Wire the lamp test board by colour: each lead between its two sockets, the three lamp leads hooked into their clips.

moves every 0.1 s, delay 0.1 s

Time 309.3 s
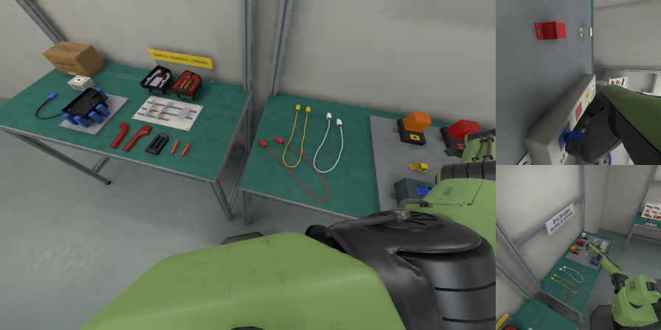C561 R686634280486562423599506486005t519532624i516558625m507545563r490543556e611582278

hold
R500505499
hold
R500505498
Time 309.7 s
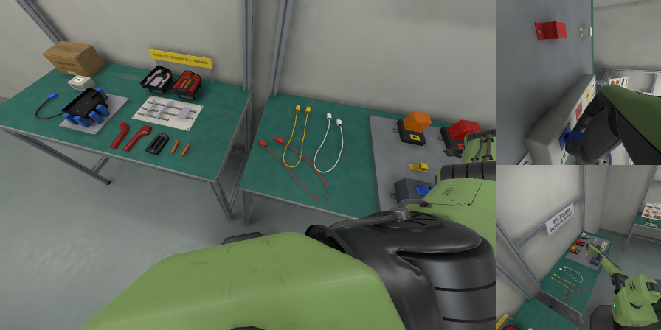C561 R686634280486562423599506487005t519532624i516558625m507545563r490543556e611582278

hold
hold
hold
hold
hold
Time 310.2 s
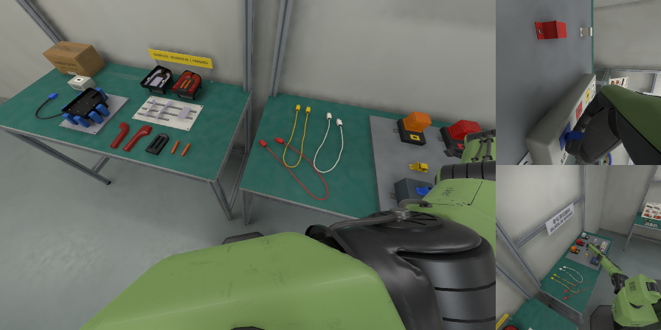C561 R686634280486562423599506486005t519532624i516558625m507545563r490543556e611582278

hold
R500506499
R500507499
hold
R500507498500500501500
hold
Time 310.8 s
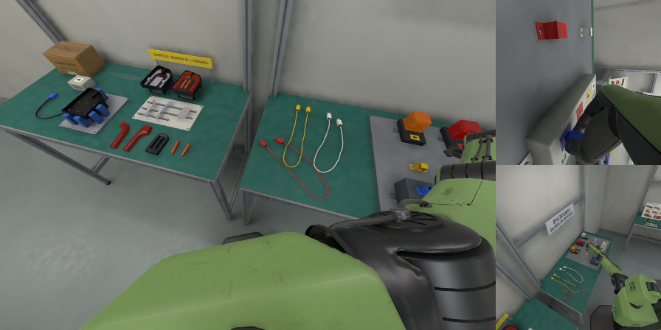C561 R686634280486563423599506487004t519532624i516559625m507545563r490543556e611582278

Rt504526490i505473487
hold
R500506499t503520493i504479491
R500504499t501507498i502493498
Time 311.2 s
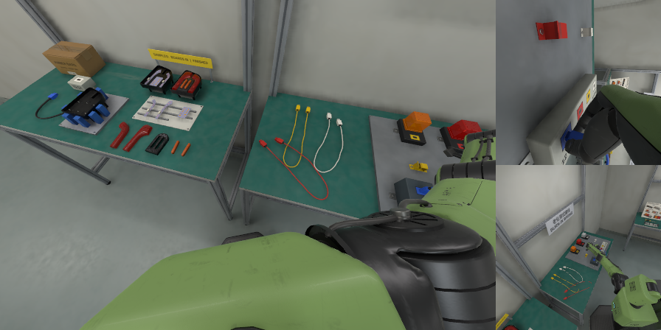C561 R687634280486563423599506487004t519532624i516558625m507545563r490543556e611582279

R500503499t499499500i499501500
R499503500t499497500i496501499
R499499500499501500500t500497500i499502500
R499487499499502500500t500497500i499503500
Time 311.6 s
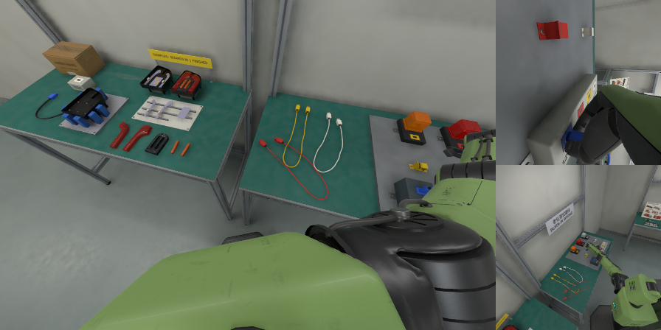C561 R686635280485562423599507486008t519530624i517561626m507545563r490543556e610582278

R499477499498502501500
R500481500t500499500i499503500m500499502r500499502
Rt498500500m500499505r500499505
Rt497500500i499501499m500499504r500499505
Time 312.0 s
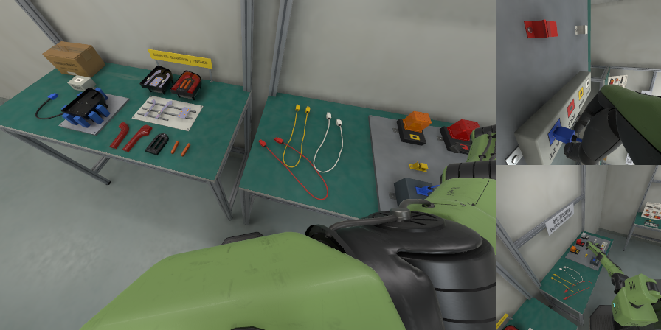C561 R686628280483561422598507484012t519528624i516564626m507544564r490542557e612580278

Rm500499507r500499506
Rt498504500i500495500m499500508r500499506
R499499500i500496500r500499505
R498500500500501500500t499504500i500496500
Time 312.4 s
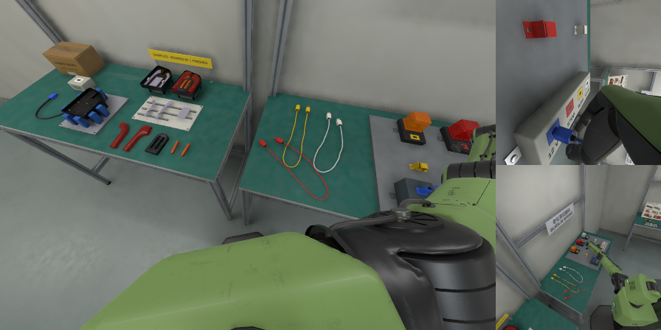C561 R686628280483561422598507484009t516529624i515563626m506543572r490541564e612580278

Rt499504500i500495500m500500501
Rt500504500
Rt500504500
R500501500t500501500i500497499
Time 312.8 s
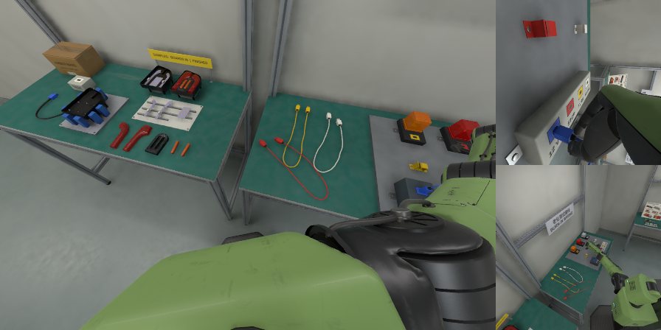C561 R685628280482561422598507483002t515534624i516559626m506543574r490540566e612580278

R500505500500499500500t501508497i502489496m500500498r500500498
R500508499t501508497m500500497r500500497
R499509500t501507498i501491497m500500497
R499511500t502507498i502490497m500500497r500500497
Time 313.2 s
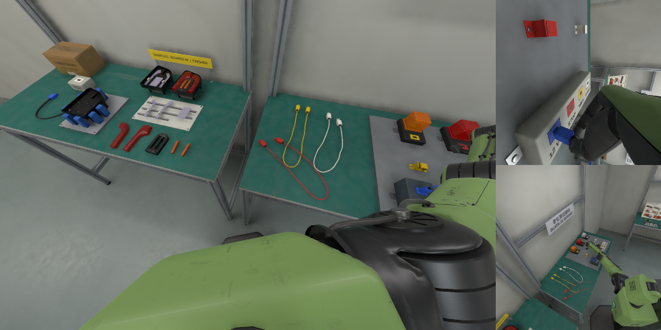C561 R686629280483561422599507484000t514536623i516557625m506544572r490540564e612581278

R500511501500500500500t502508498i502489497m500500497
Rt503510498i502487496m500500497r500501498
Rt505510497i502485495r500501498
R500507500500500501500t506512496i503484494m500500498
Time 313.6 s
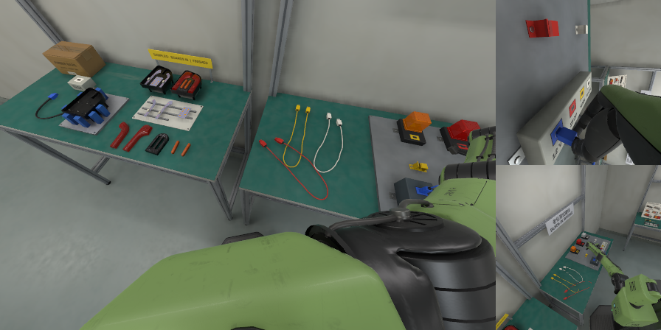C561 R686630280484561423599506484000t510537623i516558626m506544569r490541561e612581278

Rt506513496i503483494m500500498r500500498
Rt506514496i503482493m500500497r500501498
Rt506515495i503481492r500501498
Ri504480492m500500497r500501498
Ri503481493r500501498
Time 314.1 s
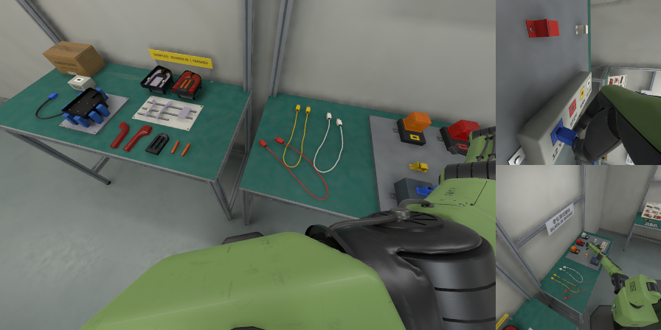C561 R686630280484561423599506484000t510538623i516558626m506544566r490542558e612581278

R499508501t506514496i503482493m500501498
R499510501t506513496m500501498r500500498
R499511501500499501500t506512496i503483493r500500499
R499511501t507511497i503484494
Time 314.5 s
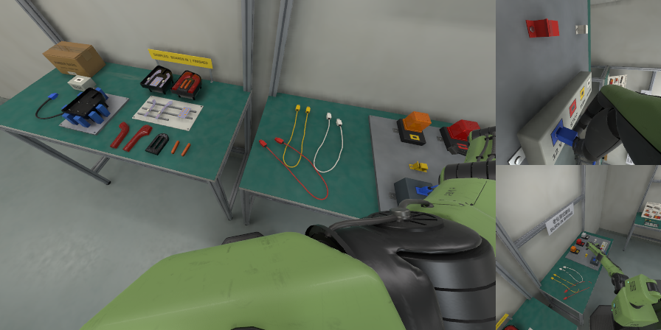C561 R686630280484561423599506485000t510538623i516558626m506545563r490543556e612581278

Rt507510497
Rt507512497i503482494
Rt507512496i503482493
R499509501t507511497i503483494
R499506500t508504499i502490496m500500502r500499503
R499503500500501501500t507495501i500501499m500499507r500498508
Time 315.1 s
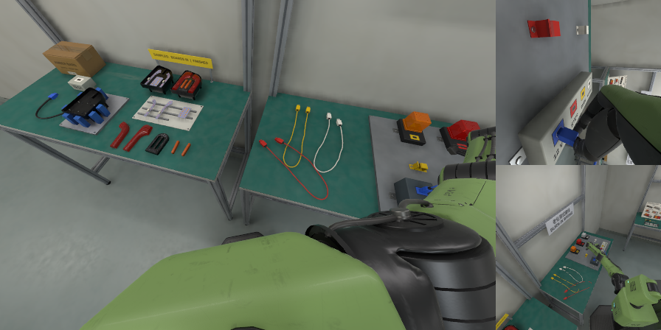C561 R686630280484561423599506485000t509538623i516559626m506545563r490543556e612581278

R500501500t506490502i499506499r500499507
R500499500500500501500t506490502i499506500r500499506
R500494500499500501500t507491502i499506500m500500502r500499504
R500492500t506494501i500502500m500500502
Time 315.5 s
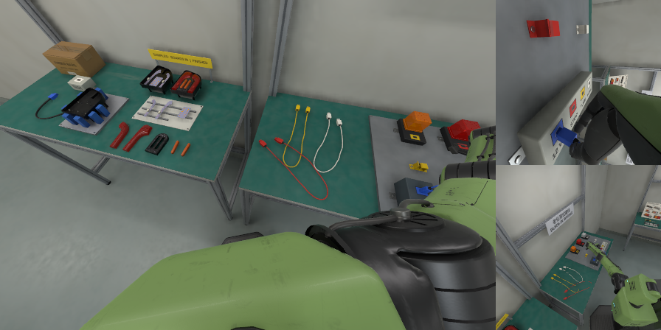C561 R685629280483561422598507484011t514528624i515565625m506544570r490541565e611581278

R500494500t503498500m500500502
Rt499501500m500500502
Rt498502500m500500502
Rt498502500m500500502
R500503500
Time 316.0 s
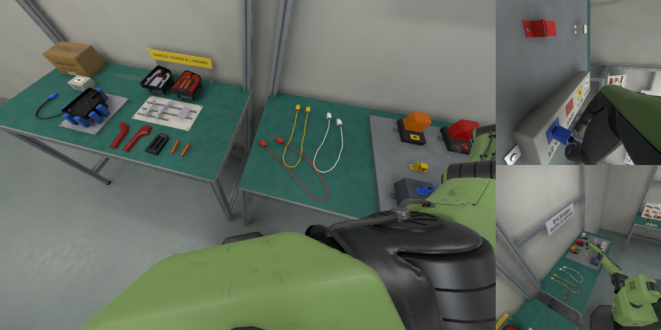C561 R685628280483560422598507484012t516527625i515565625m507544572r490540566e612580278

R498511500m500500502
R497516500501500500500
R498511500
hold
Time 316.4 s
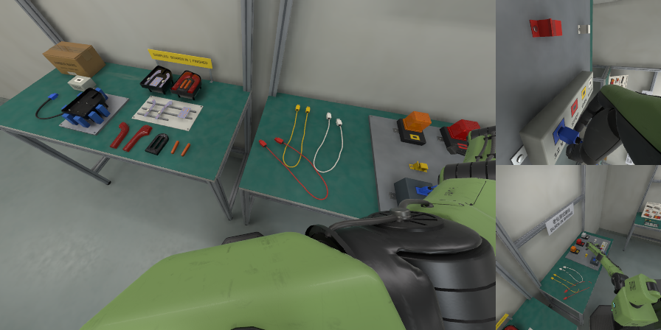C561 R685632280483561423598508484012t515528625i515565625m507544574r490540566e611582278

R500500500
hold
Rt500506500i500496500
hold
Ri500496500
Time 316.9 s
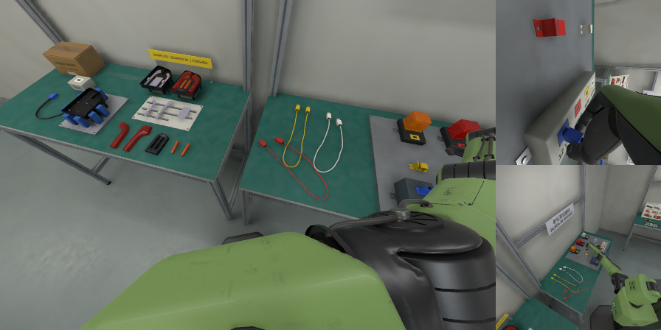C561 R685632280483561423598507484008t515531625i515563625m507544575r490540566e611582278

Rt500500499
Rt501507498i501494498m500500499r500500499
Rt501514496i502487496m500500497r500500497
Rt502520493i503482493
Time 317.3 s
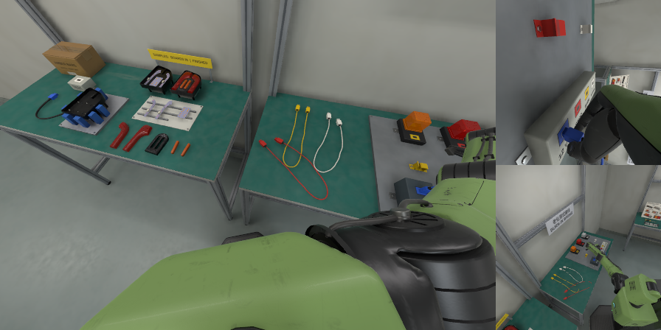C561 R685632280483561423598508484006t515532624i515562625m507544574r490540565e611582278

Ri503483494m500500497r500500497
Rm500500497r500500497
Rt501517494m500500497
Ri503482493m500500497r500500497
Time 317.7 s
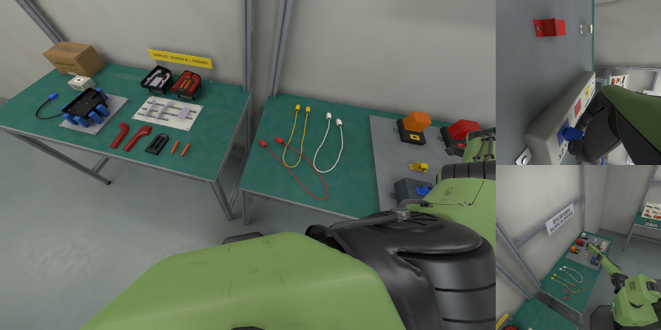C561 R685632280483561423598507484004t515534624i516562625m507544569r490540561e611582278

hold
Rm500500497r500501497
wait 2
R500500500m500500497r500501498
R501500500500499500500
R501501501
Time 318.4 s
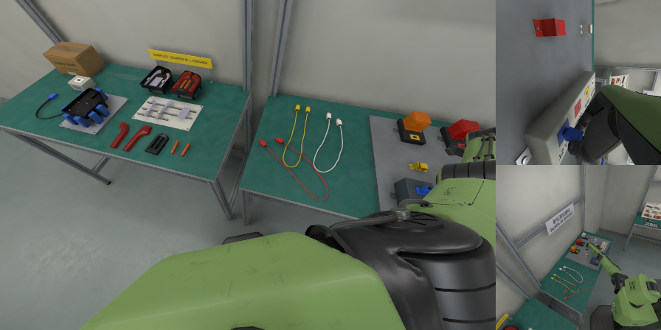C561 R685632280483561423598507484004t515534624i515561625m507544565r490542557e611582278

R501501501m500501498r500501499
hold
R501501500500500499500
hold
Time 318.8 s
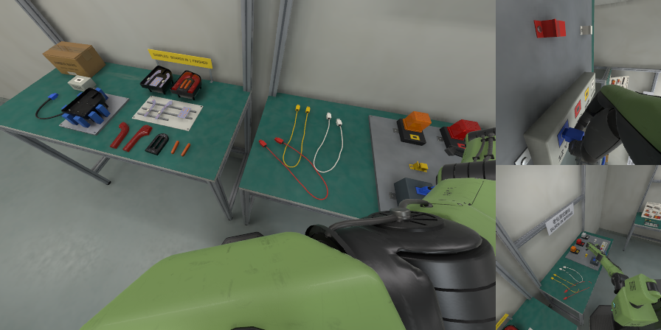C561 R685633280484561423599507485005t514534624i515561625m507545563r490543556e611582278

R500501501500500500500
Rt504518494i503483494
R500501500t505521493i504480492
Rt506526490i505475489
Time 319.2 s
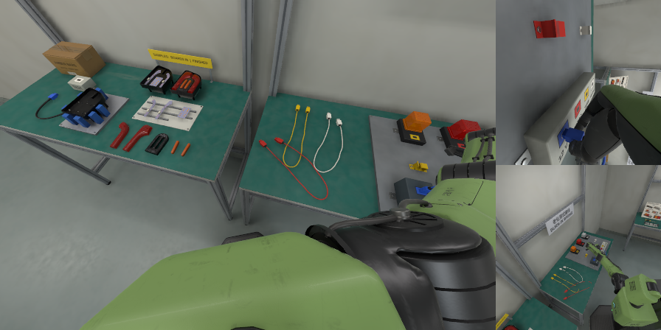C561 R685633280484562423599507485005t514534624i515561625m507545562r490543556e611582278

R500502500i504474488
Rt505526489
R500503501
hold
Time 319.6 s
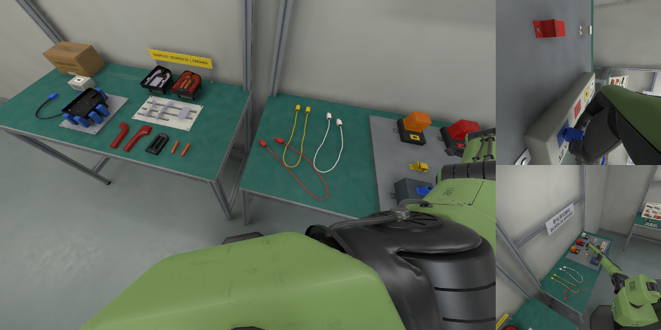C561 R686632280484562423599507485004t515535624i518562625m507545562r490543556e611582278

R500505502501499500500
hold
R500505501
hold
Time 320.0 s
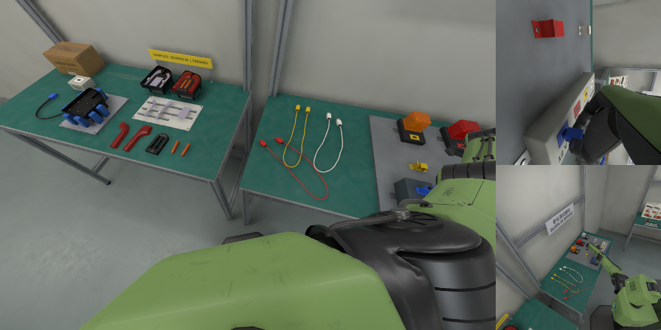C561 R686633280485562423599506485003t514535623i519562625m507545562r490543556e611582279

R500506502t507524490i502473488
hold
hold
R500504501
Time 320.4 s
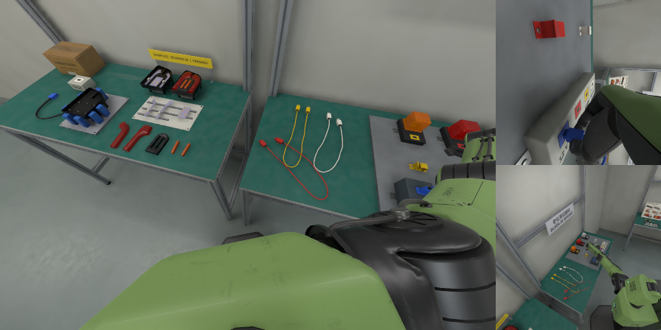C561 R686633280485562423599506485004t513535623i515562625m507545562r490543556e611582279

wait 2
R500506501
R499507501
hold
Rt509525490i505474489
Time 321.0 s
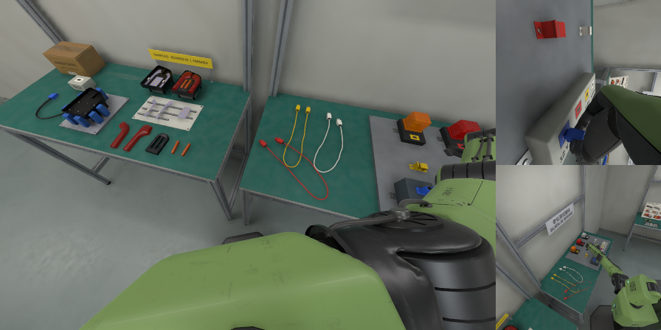C561 R686633280485562423599506486004t513535623i515562625m507545562r490543556e611582279

hold
hold
R500506500i505473488
R500507500500500501500
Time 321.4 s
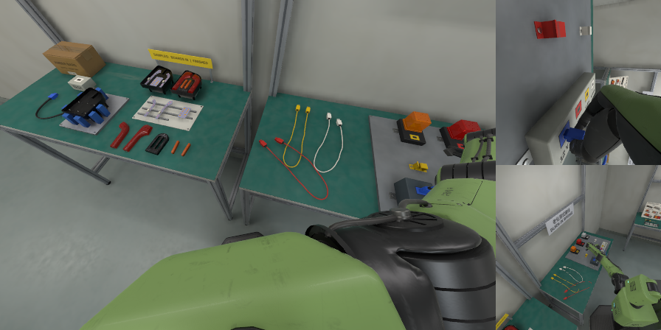C561 R686633280485562423599506486003t513535623i515562625m507545562r490543556e611582279

R499507500
hold
hold
R500507502
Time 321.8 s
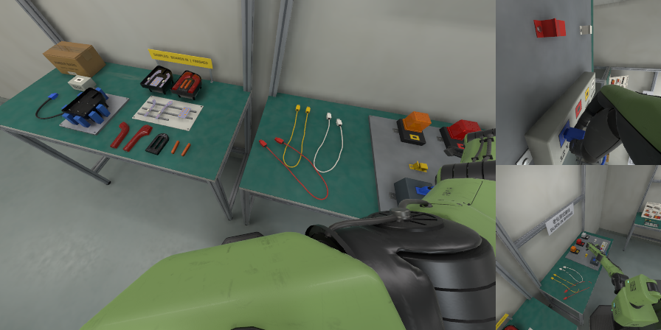C561 R686633280484562423599506485003t514535623i516562625m507545562r490543556e611582279

R500507501t510525490
R500507500
hold
hold
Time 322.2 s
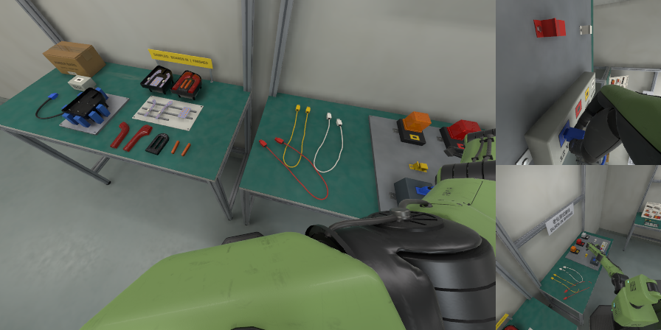C561 R686633280484562423599506485003t515535624i516562625m507545562r490543556e611582279

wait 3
R499507501
hold
R499507502
R499507503
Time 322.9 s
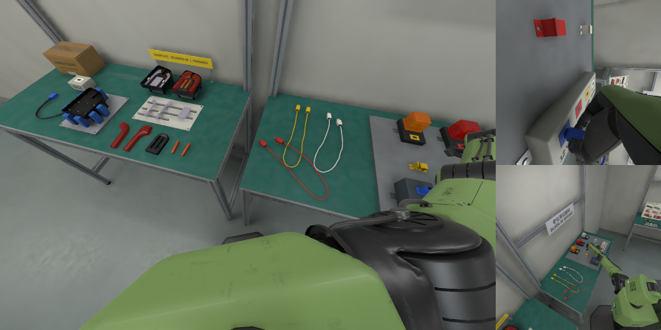C561 R686633280484562423599506485003t515535624i516562625m507545562r490543556e611582279

R500508504500499500500
hold
hold
hold
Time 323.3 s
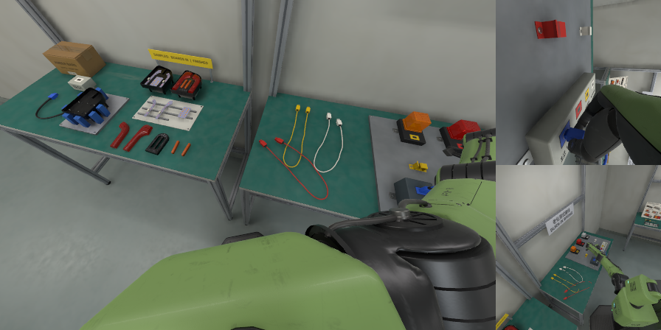C561 R686633280485562423599506486004t515535624i516562625m507545562r490543556e611583279

R499508503
hold
hold
hold
hold
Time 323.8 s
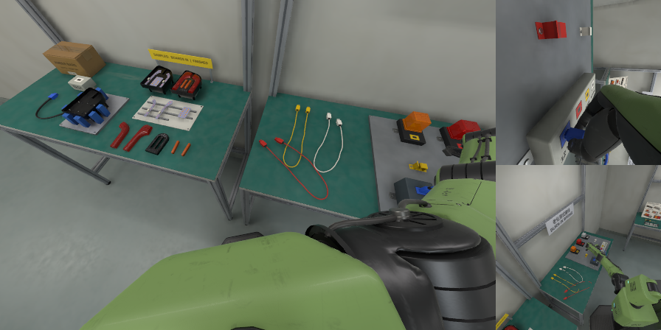C561 R686633281485562423599506486003t516535624i516562625m507545562r490543556e611583279

R500505501t506519493i503478491
R500503501t502508498i501491498
R500502500t500499500i500501500
R500499500500501501500t500498500i500502500e500498501
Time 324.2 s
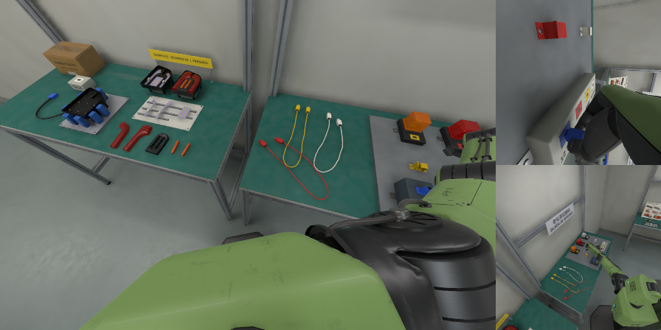C561 R685633280485562423599506486005t516534624i515562625m507545562r490543556e611583278

R501490499499501501500t500498500i500503500
R502481499499501501500
R502482499
Ri500499500
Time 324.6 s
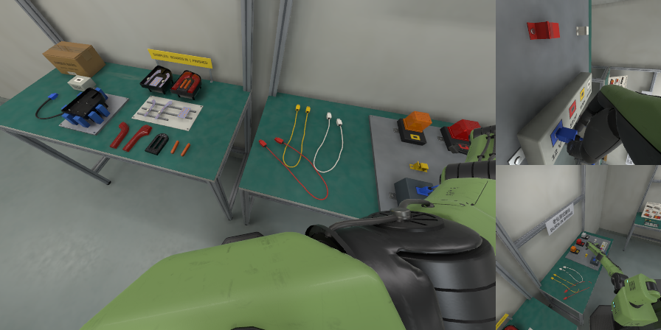C561 R686628280483561423598507484008t516532624i515566625m507545562r490543556e612580278

R499499500500500500500t500497500i500499500m500499505r500498504
Rm500498507r500497506
Rt499497500m499499505r500497507
Rm499498505r500499506
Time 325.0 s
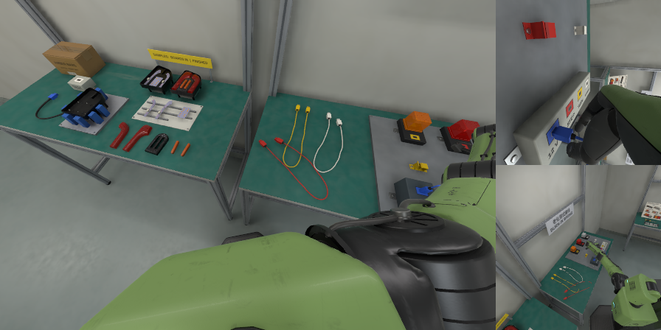C561 R686628280483561422598507484010t516529624i515565626m507543568r490540561e612580278

Rm500499504r500500504
Rt500504500i500495500m500500506r500501503
hold
R499500499t500504500i500494500
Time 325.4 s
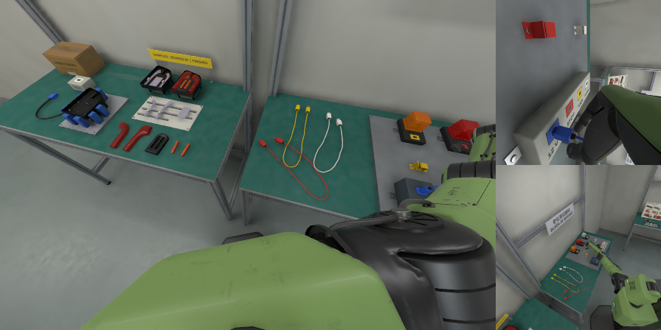C561 R686628280483561422598507484006t515531624i515562626m506543574r490540566e612580278

Rt500504500i501495500
R499500500500500500500
R499501500t500503500
R499503500t500505499i501493498m500500499
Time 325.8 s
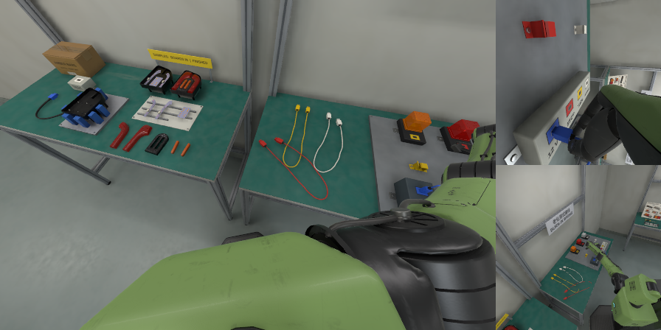C561 R686628280483561422598507484000t515535624i516558626m506543574r490540566e612580278

R499506500t501512496i502486495m500500497r500500497
R499509501501499500500t500501500i500500499m500501500r500499500
R499511502t500499501i500502500m500500501r500500501
R499512502r500500502
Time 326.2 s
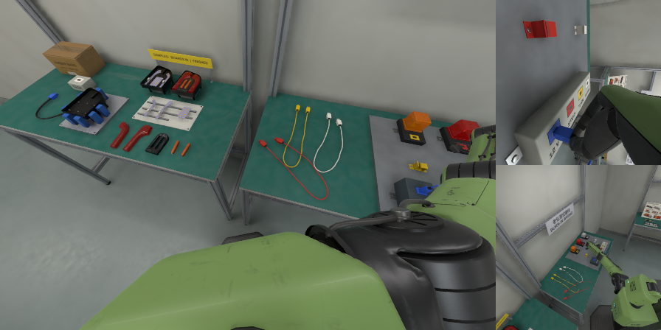C561 R686629280484562423599507485000t515538624i516557625m506544574r490540565e612581278

Rt501501500i501497500
Rt501506498i501490498m500500498r500500498
R500510501500500501500t501508497i502489497m500500497r500500497
Rt501506498m500500497
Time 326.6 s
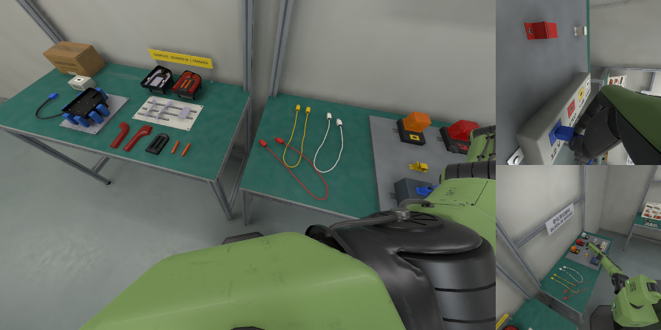C561 R686629280485562423599506485000t514539624i516558626m506543573r490540564e612581278

R499511501m500500497r500500497
R498513501m500500497r500500497
R497515502t502504499i502490497m500500497
Rm500500497r500500497
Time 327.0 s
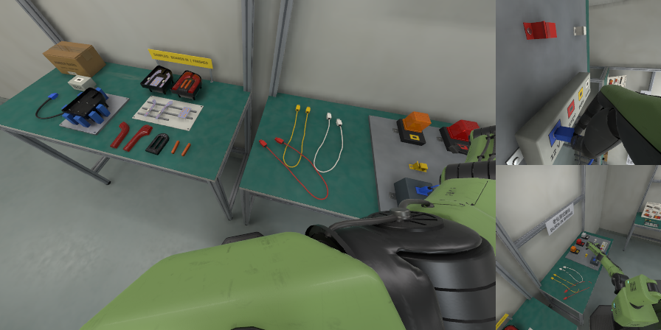C561 R687629280485562423599505485000t514541623i516557625m506544570r490540561e612581278

hold
Rt501502499i501493498m500500497r500501497
Rt501501500i501494498m500500497
Rt501500500i501496499m500501498r500501500
R499509501t501499500i501497499m500501500
R500504500t501493501i500503500m500499503r500500504
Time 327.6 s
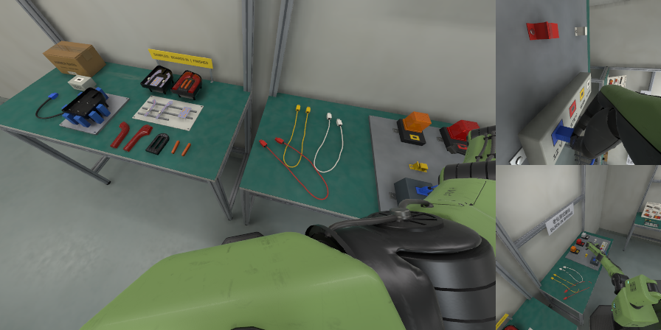C561 R686630281485562423599505485000t515540623i516556625m507544565r490541558e612581278

R501498503t500487501i499510500m500498505r500499506
R502491510501498501500t500485501i499513500m500500504r500499506
R503481518503496499500i499514501m500500502r500499505
R503471525505495498500m500500502
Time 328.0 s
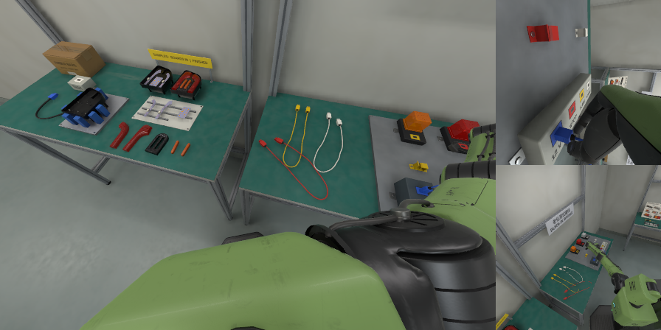C561 R686628283485562423599507487012t515527624i515566625m507543570r490540564e612580278

R504465527506494497500i500502500m500500502
R504462526506494497500
R503468519505495498500m500500502
R501482509m499500502
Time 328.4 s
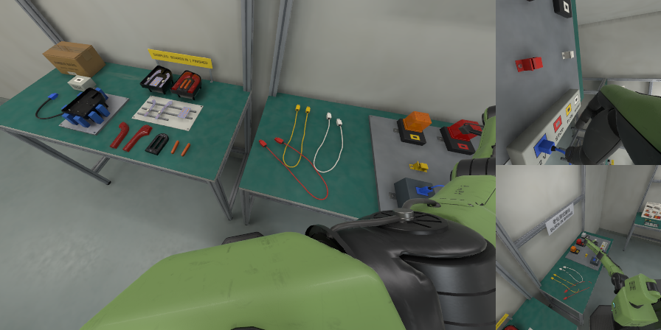C561 R688614294494569428600503496018t515524624i515570625m507544572r490540566e613575278

R500495502
Rm500500501
hold
hold
hold
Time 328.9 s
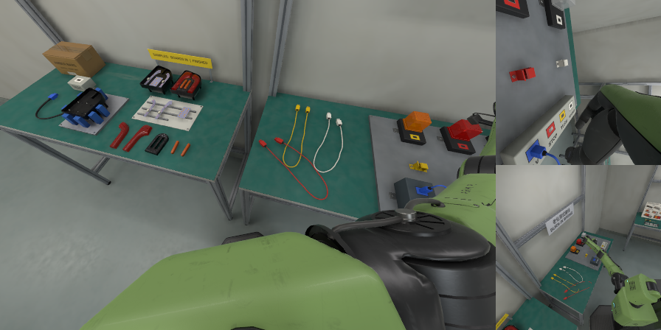C561 R688611295495570428600503497018t515524624i515570625m507543574r490540566e614574278

hold
R500501500
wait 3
R500498500
R500494500e500495500
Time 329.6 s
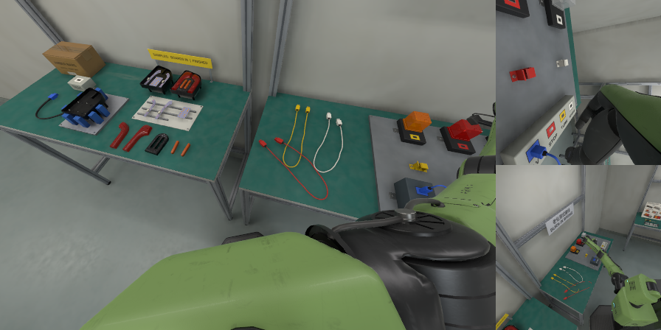C561 R688611295495570428600503497018t515524624i515570625m507543574r490540566e614574278

R500490500e500490500
R499491500e500490500
R499496500
hold
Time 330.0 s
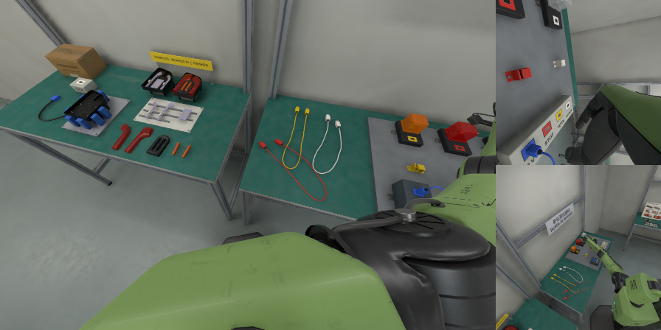C561 R688611295495570428600503497018t515524624i515570625m507543574r490540566e614574278

hold
hold
hold
B499500502
B497500509
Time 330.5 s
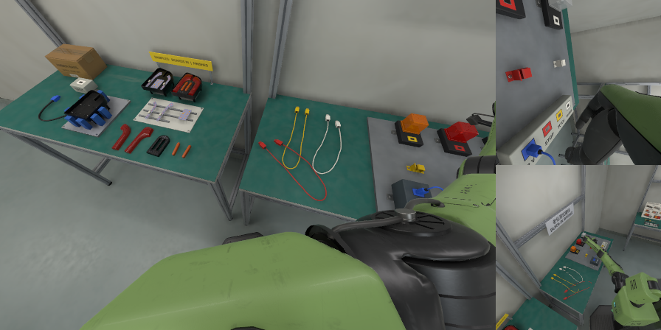C561 R688611295495570428600503497018t515524624i515570625m507543574r490540566e614574278

B492500520
B487500534
R499499500 B482499547
R499499501 B478499559
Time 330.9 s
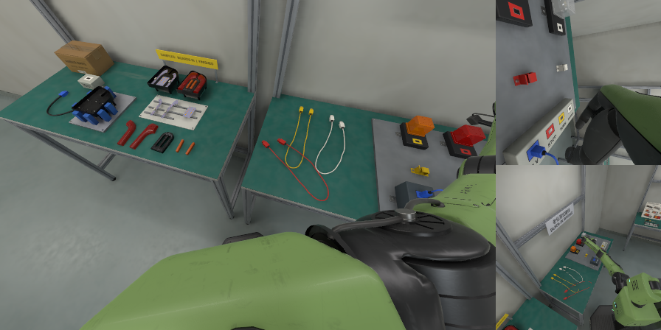C561 R688612295495570428600503497018t515524624i515570625m507543574r490540566e613574277

B474498568
R499500501 B471498577
R499500500500500500500 B469497584
R499500501 B467497587
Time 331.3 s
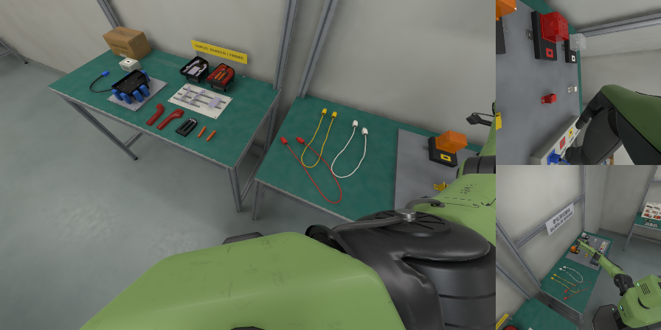C561 R688611295495570429600503497018t515524624i515570625m507543574r490540566e612574279

B466497589
B466496587
B467496586
B469497581
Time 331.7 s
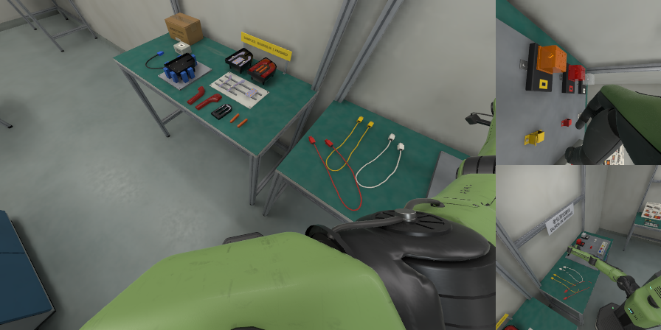C561 R688611296496570429600503497018t515524624i515570625m507543574r490540566e612575280

B471497573
B474497565
R501500499 B477497556
B482498544
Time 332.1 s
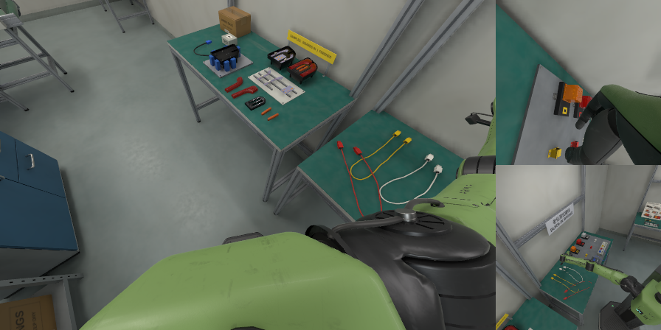C561 R688611296496570429600503497018t515524624i515570625m507543574r490540566e613575279

B486498532
R501500499 B491498520
B496499509
R501499499
